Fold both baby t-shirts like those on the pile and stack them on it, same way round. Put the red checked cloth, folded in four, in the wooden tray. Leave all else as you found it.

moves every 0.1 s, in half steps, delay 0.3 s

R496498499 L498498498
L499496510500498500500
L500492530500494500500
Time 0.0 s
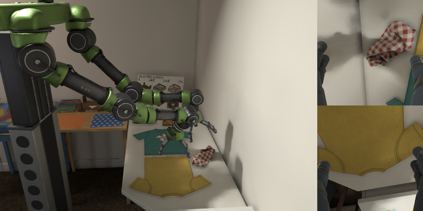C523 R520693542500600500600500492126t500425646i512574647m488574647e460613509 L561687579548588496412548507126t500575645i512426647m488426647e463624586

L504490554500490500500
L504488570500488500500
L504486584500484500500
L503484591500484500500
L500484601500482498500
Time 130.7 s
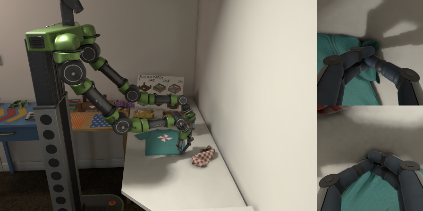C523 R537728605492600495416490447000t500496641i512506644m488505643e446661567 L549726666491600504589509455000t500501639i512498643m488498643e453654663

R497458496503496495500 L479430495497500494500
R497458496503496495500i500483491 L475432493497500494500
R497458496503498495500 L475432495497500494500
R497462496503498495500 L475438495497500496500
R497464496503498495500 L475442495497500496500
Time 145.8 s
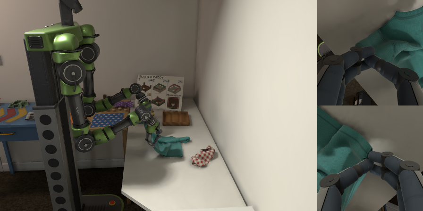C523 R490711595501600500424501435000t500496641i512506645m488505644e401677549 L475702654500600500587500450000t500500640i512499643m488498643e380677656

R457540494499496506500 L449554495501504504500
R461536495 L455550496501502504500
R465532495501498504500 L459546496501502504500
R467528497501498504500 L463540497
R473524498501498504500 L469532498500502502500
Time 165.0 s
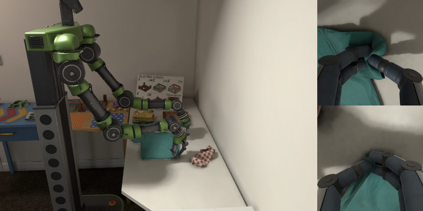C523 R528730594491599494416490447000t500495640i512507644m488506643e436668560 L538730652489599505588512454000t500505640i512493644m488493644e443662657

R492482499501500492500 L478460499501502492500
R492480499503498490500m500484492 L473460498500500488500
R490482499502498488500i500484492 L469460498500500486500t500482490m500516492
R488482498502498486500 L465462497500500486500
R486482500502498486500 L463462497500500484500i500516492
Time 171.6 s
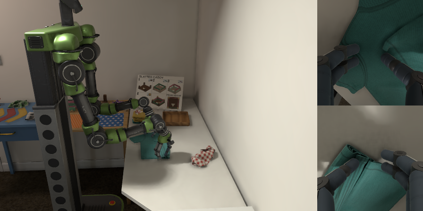C523 R504726590488599490425485436035t500473646i512525647m488525647e416675554 L481726655488599508582515444034t500526646i512475647m488475647e387677657

R490460499 L503458506
R490456499 L505454505
R490454501 L503452506
R490456501 L505452505
R490458501 L503456506
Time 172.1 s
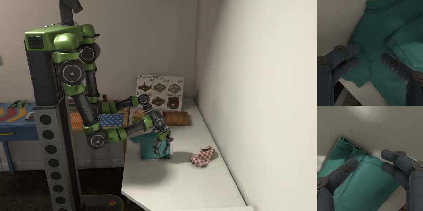C523 R502721589487599489426483435035t500473646i512525647m488525647e416675554 L480720657486599510581517443034t500526646i512475647m488475647e389677657

R492462499 L503460506
R492472499 L503470504
hold
hold
hold
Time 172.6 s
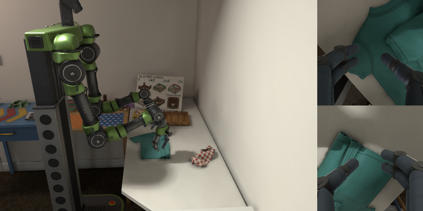C523 R501713590487599489426483435035t500473646i512525647m488525647e416675554 L481711658486599510581517443034t500526646i512475647m488475647e392677657

hold
R490500499t500501500 L487500494500500498500
R480500499502500498500i500499500 L474502490497498496500i500501500m500501500
R466504501503498495500 L462506485497498494500
R458504500505498493500t500501500m500499500 L453508482495496495500t500499500
R451508499507498493500 L449510481495496493500
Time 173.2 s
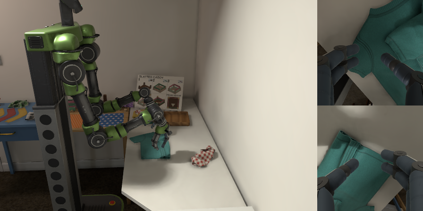C523 R500711590487598489426483435035t500473646i512525647m488525647e416675554 L482710658486599510581517443034t500526646i512475647m488475647e393677657

R449508499507498493500t500501500i500499500 L444510478495496493500i500501500m500501500
R447508499507498493500 L440512476495496491500
R445508500507498491500t500502499i500498499m500498499 L438512476495496491500t500498500
R443508500507498491500t500501500i500499500m500499500 L438512476495496491500t500499500i500501500m500501500
R443508500507498493500t500502500i500499500m500499500 L440510476495494491500t500498500
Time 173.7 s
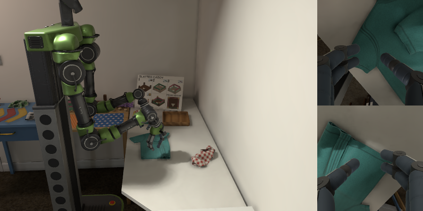C523 R492713590491599492426488434033t500474646i512524647m488524647e407677551 L473712654490599506583512445033t500525646i512476647m488476647e381677657

R447508499507498493500t500501500m500499500 L442510478495494491500i500501500m500501500
R451508499507498493500 L447510479495496493500
R458508500i500499500 L453510482495498493500i500501500m500501500
R464506499505500495500 L460506486497498494500
R476502499 L472504490497498496500
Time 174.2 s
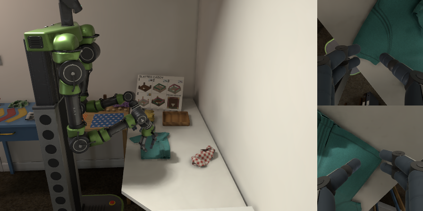C523 R482714590496600497427495432029t500476646i512523647m488523647e394677546 L461714649496600503585505447030t500523646i512477647m488477647e364673657

hold
hold
hold
hold
hold
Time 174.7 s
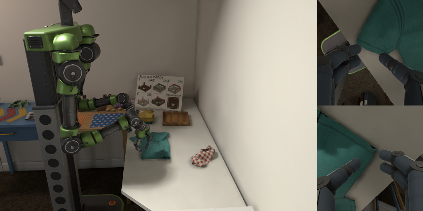C523 R475715590500600500427500432028t500477645i512522647m488523647e386676542 L454715647500600500586500449028t500523646i512478647m488478647e354670659

hold
L500502498
hold
hold
L498500500
hold
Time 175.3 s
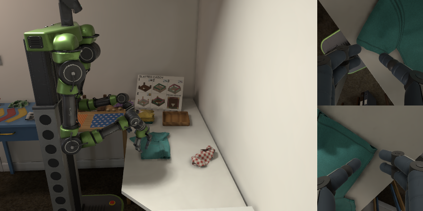C523 R475715590500600500427500432028t500477645i512522647m488523647e386676542 L454716646500600500586500449028t500523646i512478647m488478647e354670659

hold
R498510500 L498508500
R498522500 L496520503500498500500
R496534501500498500500 L494532503
R498540500 L493540505500496500500
R496544501 L493542505
R498546500 L493544505500496498500
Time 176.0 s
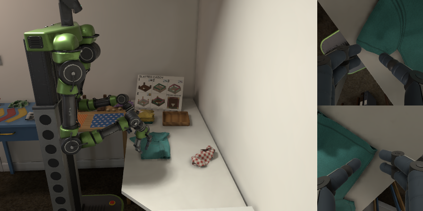C523 R475717590500600500427500432028t500477645i512522647m488523647e386676542 L454718647500600500586500449028t500523646i512478647m488478647e353669659

R496542501 L493540505
R498536498 L495536505500496498500
R498524498500500498500 L496522503
hold
hold
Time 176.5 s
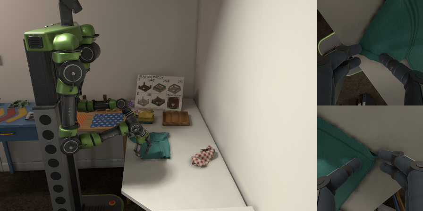C523 R475726590500600500427500431028t500477645i512522647m488523647e385676541 L453726648500600500587500451028t500523646i512478647m488478646e351669658

L498500500
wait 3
R498500500 L500500500
R498502500 L500504500
R498504500 L500506500
R500506500 L498508500
R500508500 L498508500
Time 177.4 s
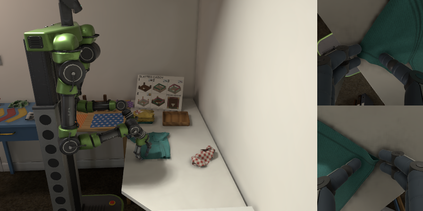C523 R475729590500600500427500431028t500477645i512522647m488523647e384676541 L452728648500600500588500452028t500523646i512478647m488478647e351668658

R500508500 L498508500t500501500
L498510500
L498508500t500501500
L498506500
Rt500498501
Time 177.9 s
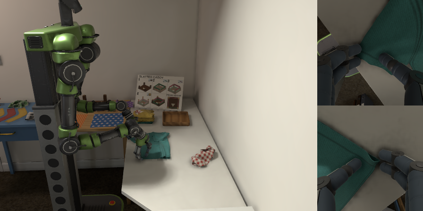C523 R475729590501600500427500431028t500477645i512522647m488523647e384676541 L453729648501600500588499452028t500523646i512478647m488478647e351668658

Rt500501500i500498499m500498499 L500506500t500498500i500502500m500502500
R500506502t500505499i500495499m500495499 L502506498t500493498i500505499m500505499
R502506502t500501500i500499500m500499500 L504506497t500486495i500511497m500510497
R503506504t500508498i500494499m500494499 L504506497t500479491i500517494m500516494
R503504504t500500502i500498501m500498501 L504504497t500478490i500519493m500519493
R503504504t500498501i500499500m500500501 L505502495t500485493m500514495
R503504504t500508498i500492498m500492498 L505502495t500490496m500510497
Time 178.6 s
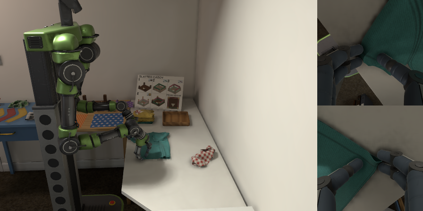C523 R475730590501600500427501431022t500480644i512519646m488520646e384676541 L453730648501600500588499452018t500517643i512482646m488482646e351668658

R505506503t500519491i500483493m500483493 L505504495t500491497i500509497
R505504503t500525487i500478491m500478491 L505506495t500488495i500512496m500512496
R505502505m500483493 L506506497
R505500505t500515493i500487495m500486495 L506508497t500485492i500514494m500514494
R505504505i500487495 L506506497t500484491i500515493m500515493
